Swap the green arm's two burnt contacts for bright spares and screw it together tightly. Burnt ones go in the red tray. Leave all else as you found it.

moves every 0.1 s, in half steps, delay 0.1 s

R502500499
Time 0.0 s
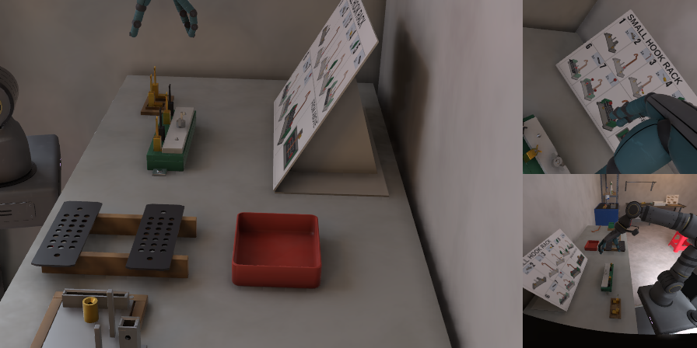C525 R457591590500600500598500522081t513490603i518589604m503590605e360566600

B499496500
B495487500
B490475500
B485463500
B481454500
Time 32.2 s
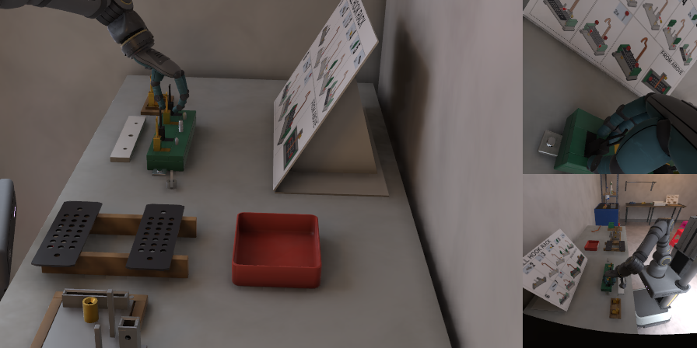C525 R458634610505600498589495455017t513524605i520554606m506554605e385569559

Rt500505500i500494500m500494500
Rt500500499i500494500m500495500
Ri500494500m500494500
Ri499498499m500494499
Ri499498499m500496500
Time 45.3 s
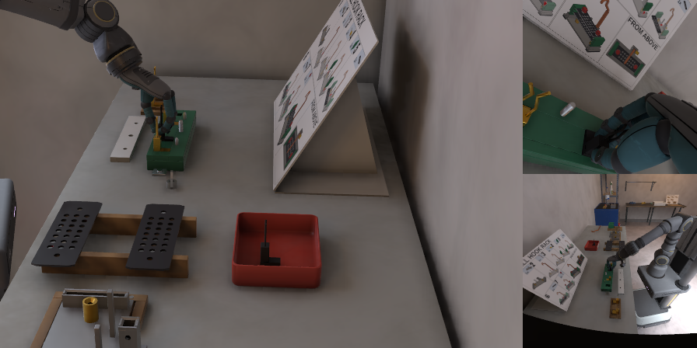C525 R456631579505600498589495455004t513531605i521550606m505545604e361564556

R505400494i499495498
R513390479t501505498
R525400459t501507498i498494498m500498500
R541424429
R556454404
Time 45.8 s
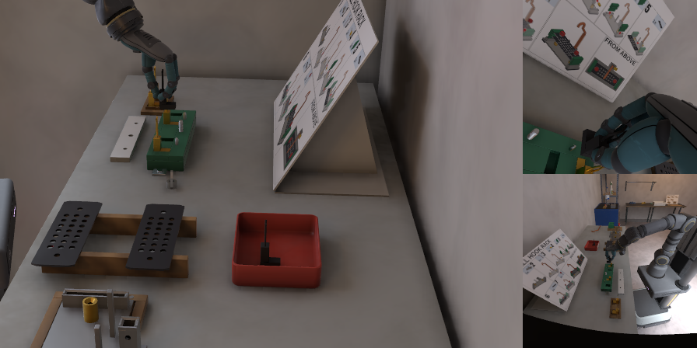C525 R459612573505600498589495455004t513531604i520550605m505544605e359564555

R565478384
R573492374
R574496371
R575500369
R573500369
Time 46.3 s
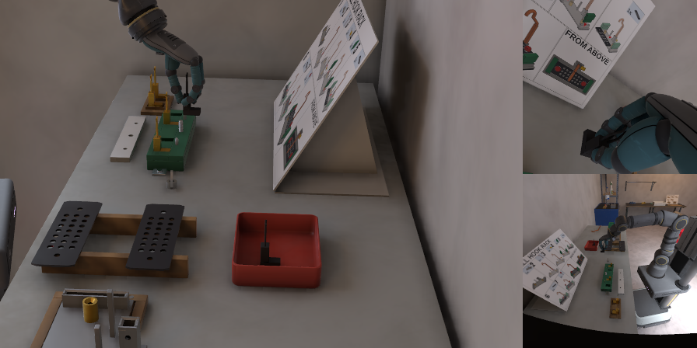C525 R471609552504600498589495455003t513531605i520550606m505544605e366564552

R575500369
R575500369
R574500371
R574502371
R572506372
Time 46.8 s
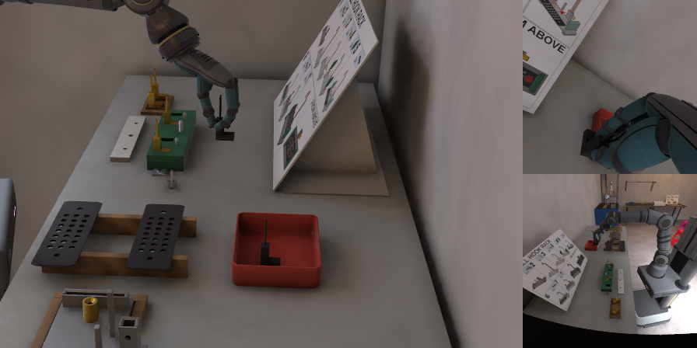C525 R488609525504600498589496455003t513531605i520550606m505544605e383568542

R571520376e579546436
R567540382
R560560394
R551578407
R541580429
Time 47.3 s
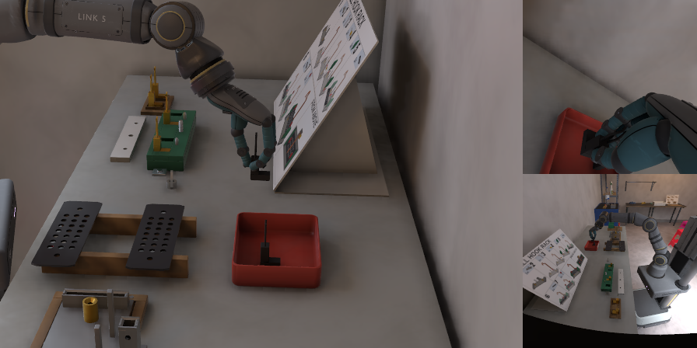C525 R500618502504600498589495455003t513531605i520550606m505544605e398577531

R528570454
R515550474
Ri499493498m500501500
hold
hold
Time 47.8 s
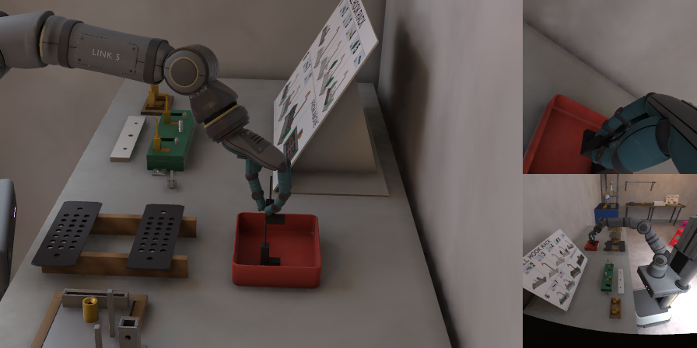C525 R504627496505600498589495455004t513531605i520550606m505545605e402581527

hold
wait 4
R499498502
hold
hold
hold
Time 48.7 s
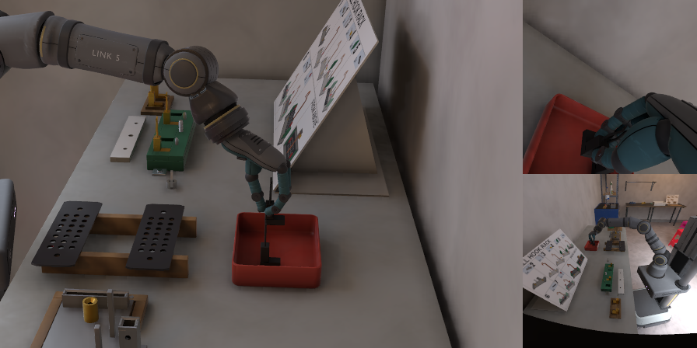C525 R504627496505600498589495455004t512531605i520550606m505545605e401581527

R496514501
R494528500499500498500
R492546500
R492556500t502507498m500499500
R494550500
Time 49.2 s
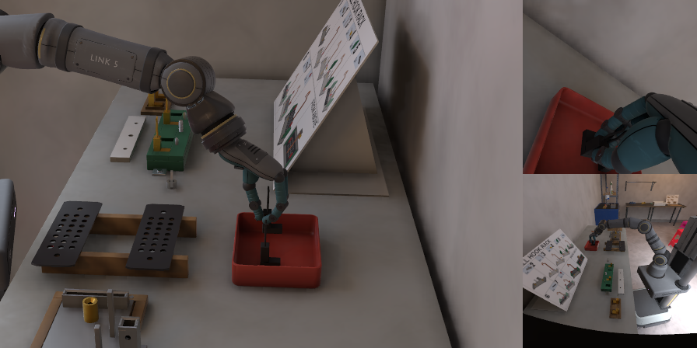C525 R503633496505600497589494455004t512531605i520550606m505545605e400580528

R498536501
R500520500
hold
hold
hold
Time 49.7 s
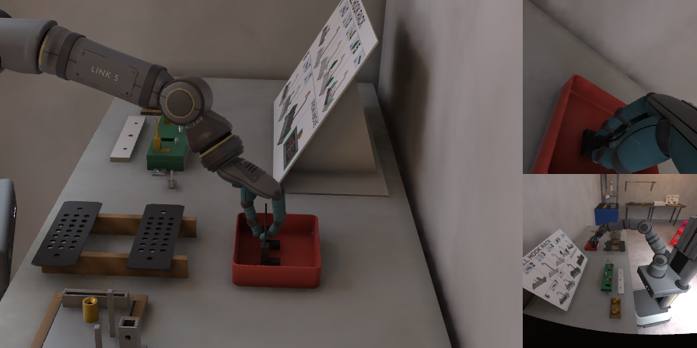C525 R502638496505600497589494455004t513531605i520550606m505544605e401580527

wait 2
Rt501504499i499497499
Rt500499500i500499500
Ri500501500m500501500
Rt500498500i500502500m500502500
Rt500498500i500502500m500503500
Rt500497500i500503500m500504500
Rt500493500i500507500m500511500
Ri500505499
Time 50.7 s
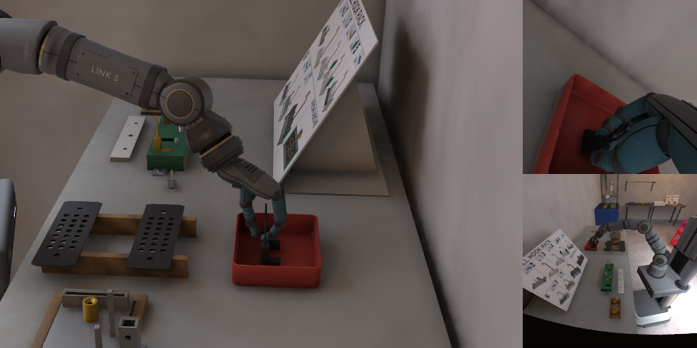C525 R502638496505600498589494455010t512528605i521553606m505548605e401580527

Ri499503499
hold
Ri500499500
hold
R500490500
R500476500
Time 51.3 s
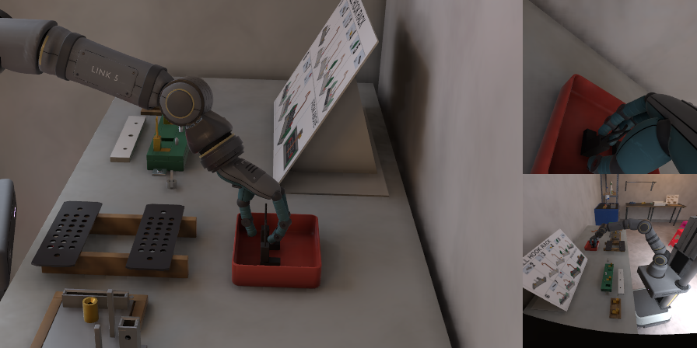C525 R502638496505600497589494455022t512522605i520557605m505557605e401580527

R500448500
R500414500
R497390509
R489382524
R478396553
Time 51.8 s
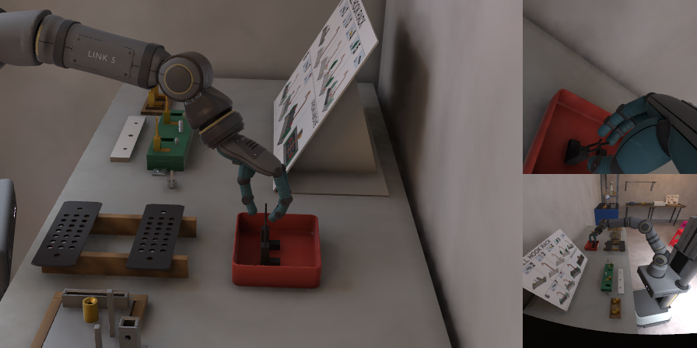C525 R502627496506600497589494455022t512522605i520556605m505557605e400579528

R467424585500502500500
R456454611
R448478626
R442492634
R442498639500502500500
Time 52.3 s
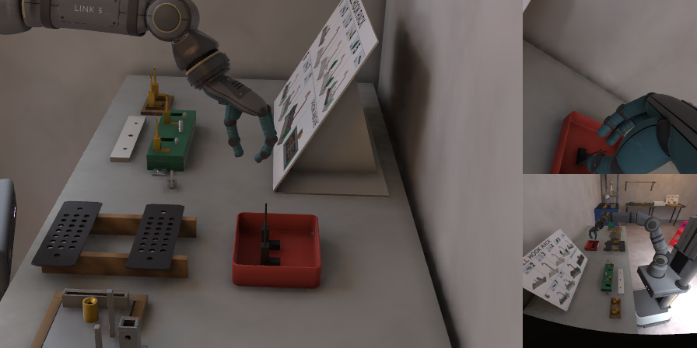C525 R495612515506600497589494454022t512522605i520556605m505557605e389570539

R442500639
R442500639501502502500
R442500639501502502500
R442500641
R444500640501502502500
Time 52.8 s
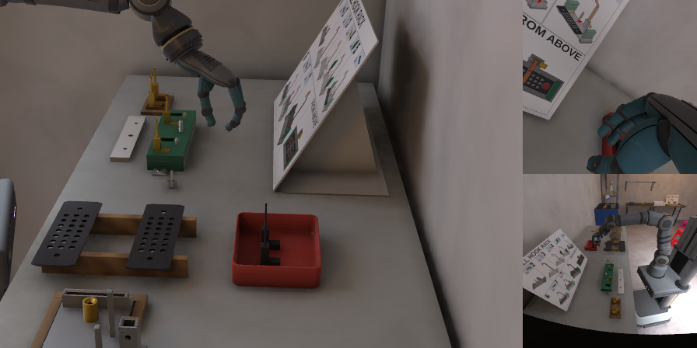C525 R483612543506600497588494453022t512522605i520556605m505557605e377566548

R444500638
R444500638
R444498638
R444500638501502502500
R442500639
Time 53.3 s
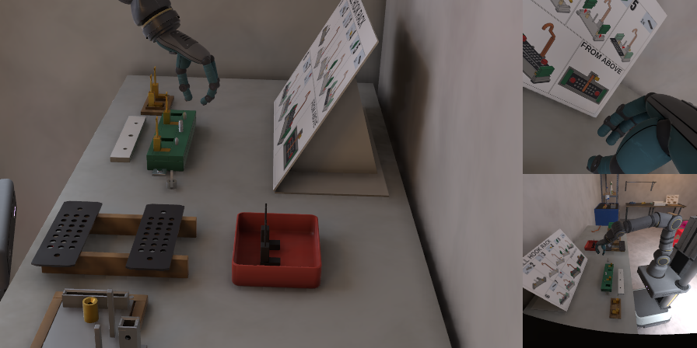C525 R472612571505600497588494452022t512522605i520556605m505557605e373565552

R442500639
R444500640500502500500
R444500640e546512520
R444500640
R444500638
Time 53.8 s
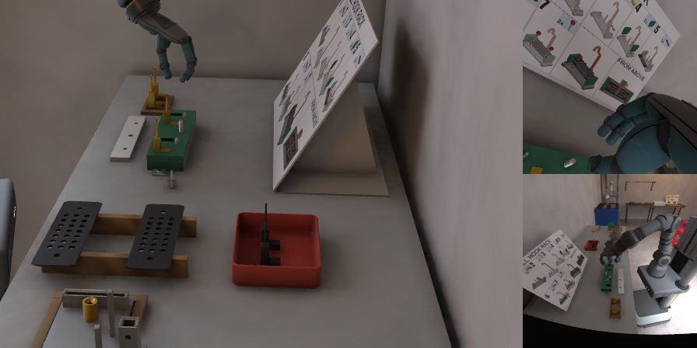C525 R461612599505600496587494451022t512522605i520556605m505557605e379567556

R443502636502502501500
R446514631
R449530622
R458540603
R467542577
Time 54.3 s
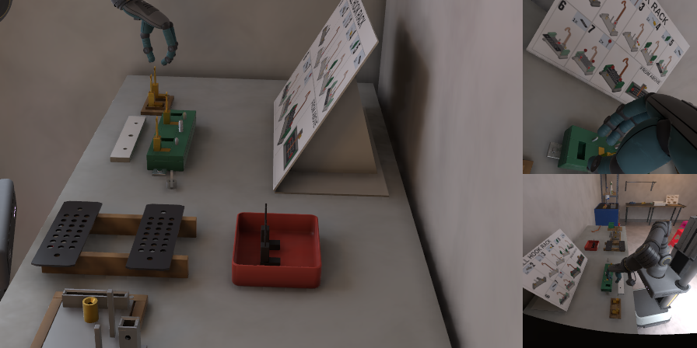C525 R450615625504600497586495450022t512522605i520556605m505557605e390573567

R479532548
R489520524
hold
R501502502500500500500
R502500499
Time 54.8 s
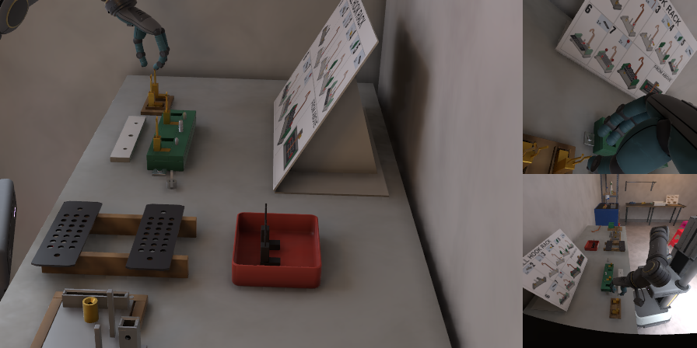C525 R446620633504600497586495450022t512522605i520556605m505557605e392576572

hold
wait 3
R501498496
hold
hold
hold
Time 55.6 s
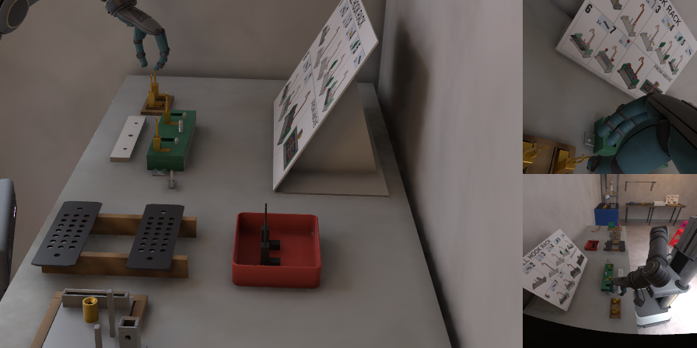C525 R446620633504600497586495450022t512522605i520556605m505557605e392576572

hold
R501506498500498500500
R499516496500494500500
R499540496500490500500
R497562497502488499500
R499576496e509500489
R499578496500494500500
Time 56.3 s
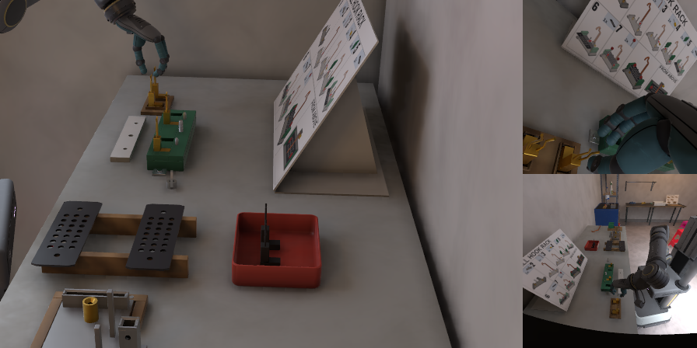C525 R446627633505600497589495454022t512522605i520556605m505557605e392575570

R499562498
R500542500
hold
hold
hold
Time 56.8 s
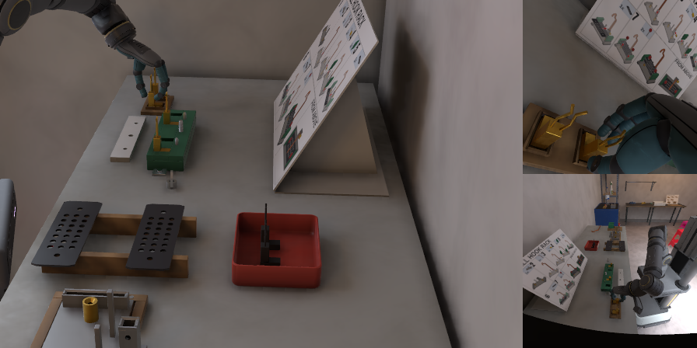C525 R446637633505600497590494456022t512522605i520556605m505557605e394576570

R501500498
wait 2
Rt500504500i500498500m500498500
Rt500506500i500495500m500495500
hold
Rt500506500i500495500m500495500
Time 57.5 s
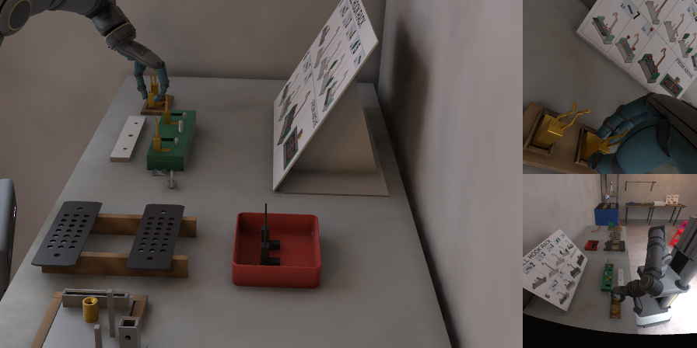C525 R446637632505600497590494456016t512526605i520554605m505554605e394576570

Rt500505500i500495500m500495500
Ri500495500m500495500
Rt500500499i500495500m500495500
Ri499500500m500495500
Rm500495500
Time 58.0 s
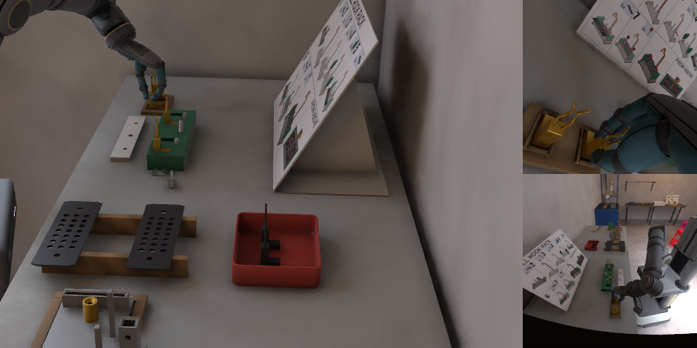C525 R446637632505600497590494456007t512528605i521548606m505547605e394576570

Rt501503499i499498499m500500499
Rt501506499i499495499m500500499
Rm500500499
hold
R499496498
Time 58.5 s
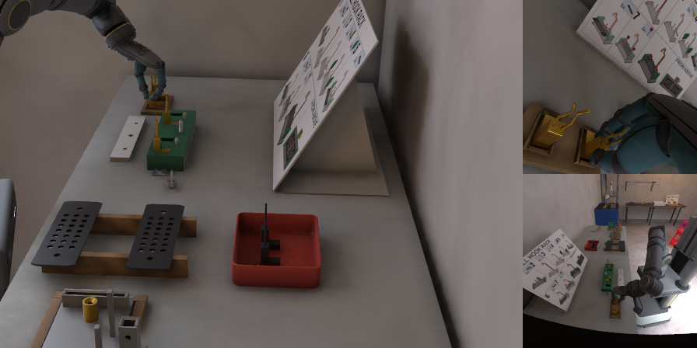C525 R446637632505600497590494456005t512529604i520548606m505545605e394576570

R499488498
R501470498
R504450493501500498500
R511438476502502493500
R520434454500504487500
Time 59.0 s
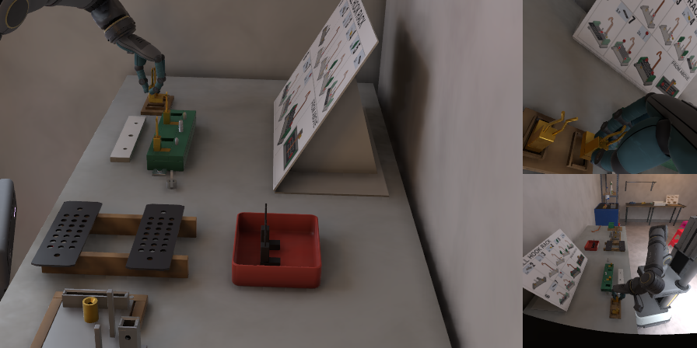C525 R446632632505600498590494456005t512529604i520548606m505545605e393575569

R530448428501506481500
R539468409501506475500
R543494401500506473500
R541514406500506473500
R529526431500504479500
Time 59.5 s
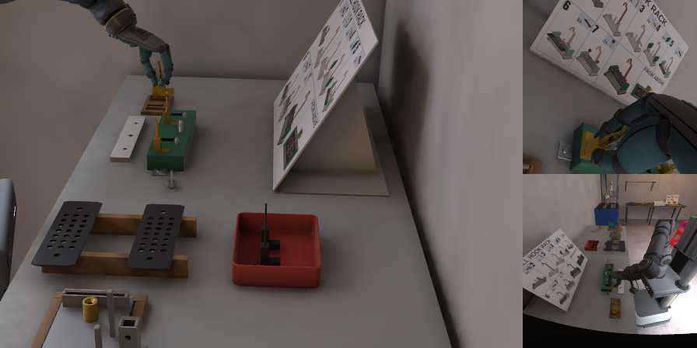C525 R454625616521598498586480452005t512529604i520548606m505545605e382568560

R520530454
R510522476
R505512488
R503504495499500498500
hold
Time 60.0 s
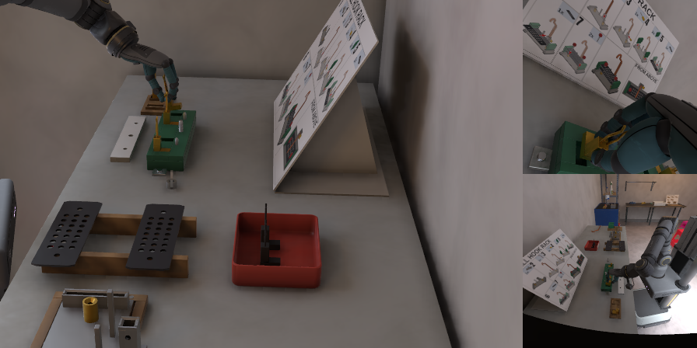C525 R456629610527596497584475452005t512529604i520548606m505545605e379567559

hold
hold
R501502498501496502500
R501504498501492504500
R501506498
R501508498
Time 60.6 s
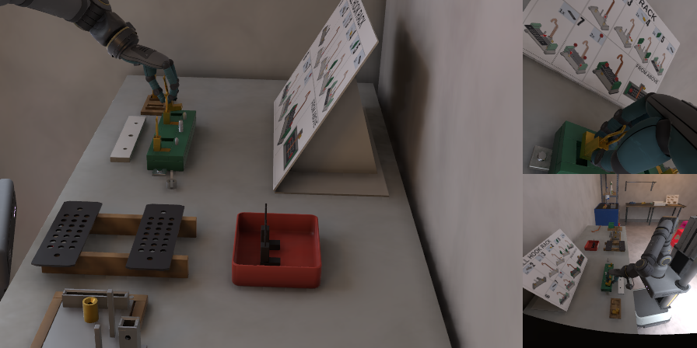C525 R456630610526596498585476454005t512529604i520548606m505545605e379567558

R499508498501498502500
R499508498
R499506498501500502500
R499506498500500506500
R502504499500500515500
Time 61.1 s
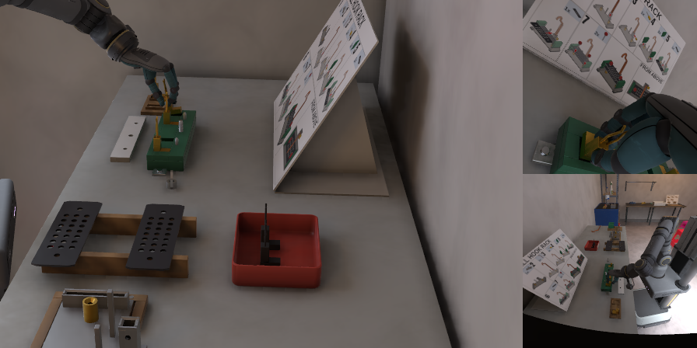C525 R456631610525597499586477455005t512529604i520548606m505545605e379567558

R506504498502500520500
R510504499501500523500
R510506499501500523500
R510508499501500518500
R508508498502500512500
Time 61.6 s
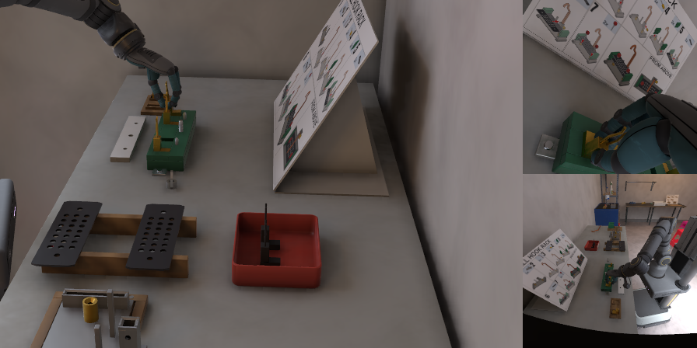C525 R457633610512599499588489455005t512529604i520548606m505545605e383568558

R506506498
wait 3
Rt501502499i500498499
Rt501500500i500501500
Rt500499500m500501500
Rt500498500i500502500m500502500
Rt500498500i500502500m500503500
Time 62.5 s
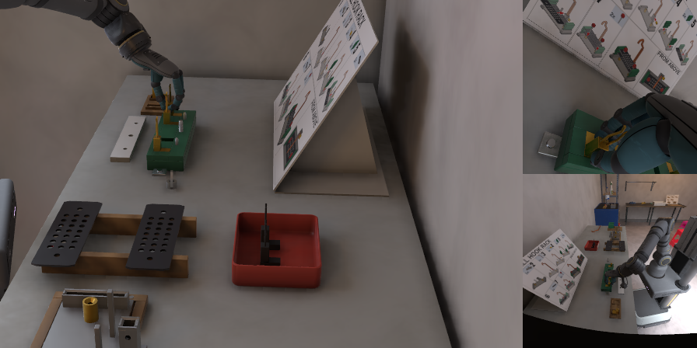C525 R457634610509600499589492455008t512527605i520550606m505546605e384568559

Rt500497500i500503500m500504500
Rt501494500i500508500m500509501
Rt501496500i500506500m500509501
hold
Ri500501499
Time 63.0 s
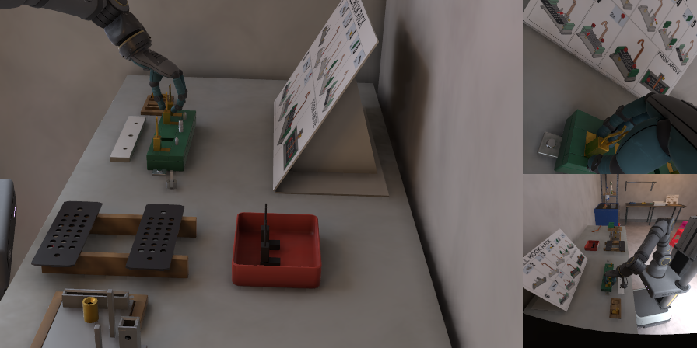C525 R457634610509600499589492455021t512522605i520557606m505556605e384568559

hold
hold
R499492498
R499478498
R501450498
R501418498
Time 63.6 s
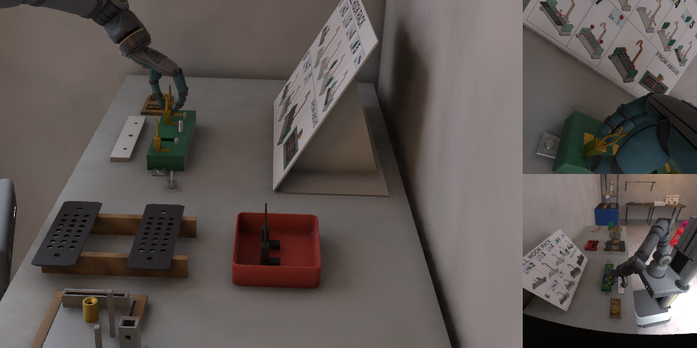C525 R457632610509600499589492455022t513522605i520557605m505557606e383568558

R498398507
R492396523
R484416551499500502500
R476444580e548524536
R467472606499500504500
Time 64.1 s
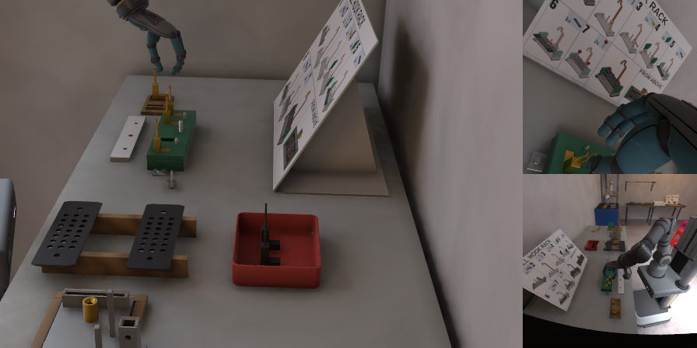C525 R455613616508600499589492455022t513522605i520557605m505557606e384569560

R464492622499500504500
R462512624
R463532618499500502500
R469542599499500502500
R476542574
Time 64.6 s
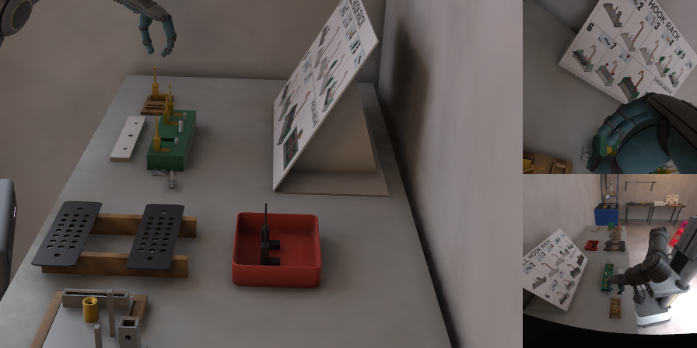C525 R448616640505600498589494455022t513522605i520557605m505557606e394579577

R485530546
R492518523
hold
hold
hold
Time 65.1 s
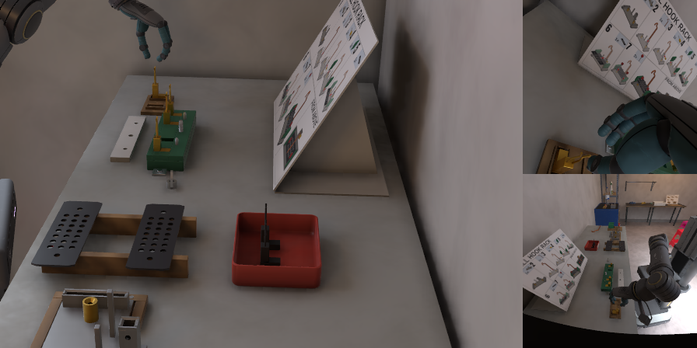C525 R446620646505600498589495455022t513522605i520557605m505557606e394583582

hold
R499506498
R499516498
R499540498
R499564498
R502578499501498502500
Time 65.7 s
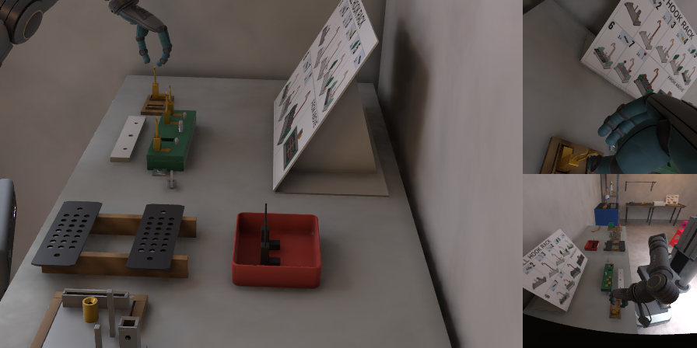C525 R446625646505600498589494455022t513522605i520557605m505557606e395583581

R501578498e518510497
R499562498e516510497
R499542498e512508498
R499522498500500500500e506504500
Re502502501
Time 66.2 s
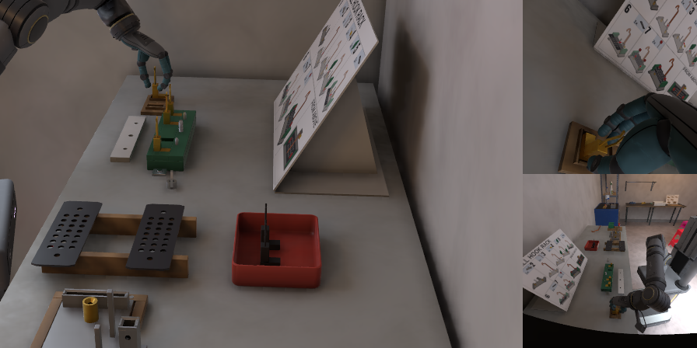C525 R446636646504600498589495455022t513522605i520557605m505557606e397584581

hold
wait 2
Rt500503500i500498500m500497500
Rt500506500i500496500m500494500
hold
Rt500505500i500496500m500494500
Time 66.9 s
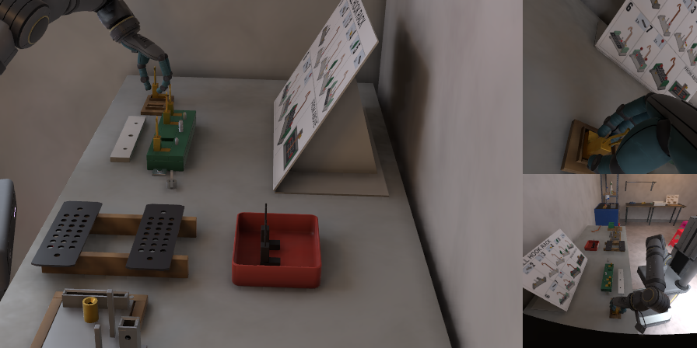C525 R446637646504600498589495455016t513525605i520554605m505553606e397584581

Rt500505500i500496500m500494500
Rt500505500i500496500m500494500
Rt500505500i500496500m500494499
Rt500502499i499500500m500499499
Rt501505498i499498499m500499499
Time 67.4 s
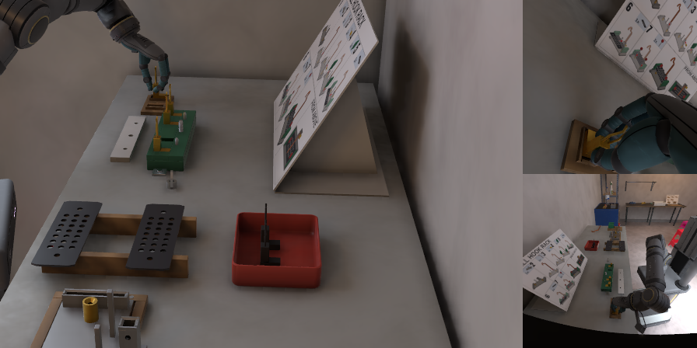C525 R446637646505600498589495455005t512530605i521550606m506545606e397584581

hold
R501498498t501506498i500496499m500498499
R501494498t501505499
R501486498
R501464496
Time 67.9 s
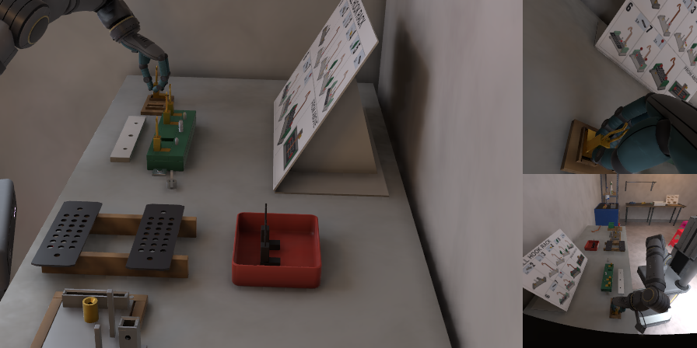C525 R446637646504600498589495455004t513531604i521551605m506545605e397584581

R502440491
R505418474501502498500
R506404452501502496500
R511400426500502492500
R513404404500502492500
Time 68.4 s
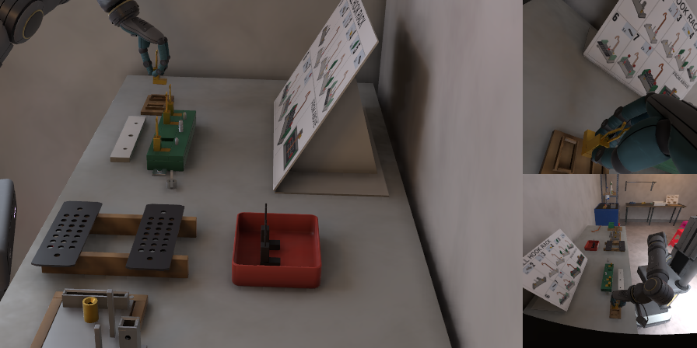C525 R446626643505600498589494455004t513531605i521551606m506545605e395581578

R515420389499502490500
R514436379500504487500
R515460370500504487500
R515478364500504487500
R517492357500504487500
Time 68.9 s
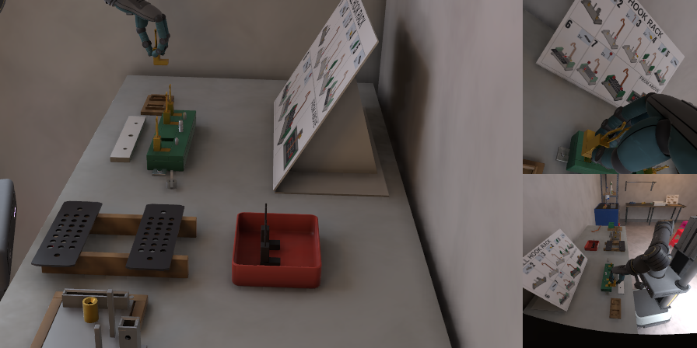C525 R450610620514599499588487453004t513531605i521551606m506545605e379567560

R517498355500504485500
R519502354500504485500
R518506359500502485500
R516524372498502488500
R513546392499502490500
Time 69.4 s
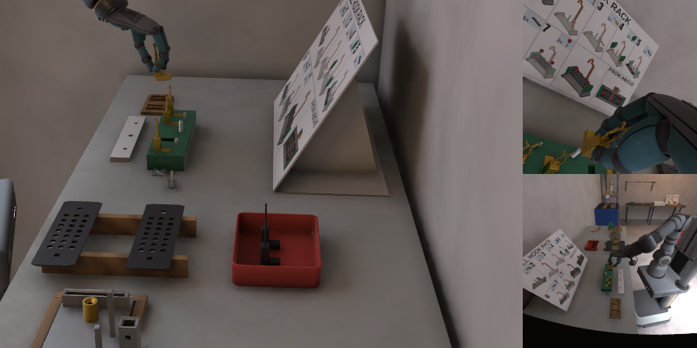C525 R453610592523597498585479452004t513531605i521551606m506545605e357565553

R508576424
R507596454
R503590476
R501572489
R501544496
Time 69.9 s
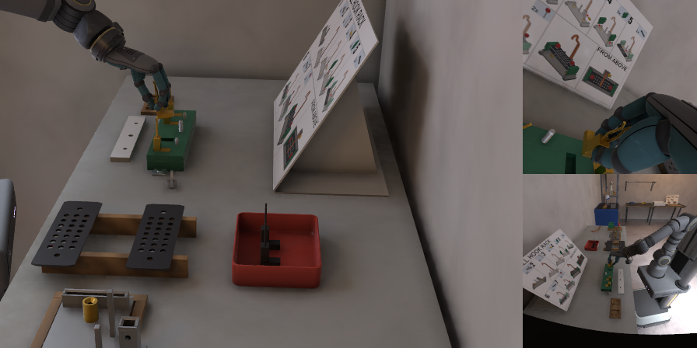C525 R455625579527596498584476451004t513531605i521551606m506545605e354565553

R500522500
hold
hold
hold
hold
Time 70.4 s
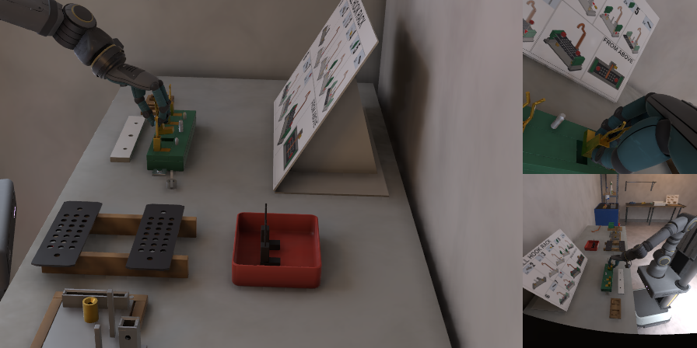C525 R455629579527596498584476451004t513531605i521551606m506545605e355565553

R501504498502494501500
R501508496504490501500
R500510494504490501500
R501510496
R501510498
R499508498
